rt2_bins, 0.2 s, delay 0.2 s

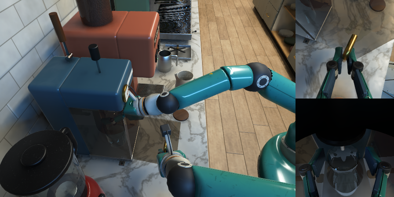R 826 -82 1096, 92 -5 -38, -6 -100 0, 74. L 609 41 1066, 22 -66 -72, -95 -32 0, 8. Camera 589 367 1639, 14 -69 -71, -99 -15 -4

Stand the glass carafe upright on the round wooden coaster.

0 128 128 129 128 127 128 154 128 128 128 128 128 128 255
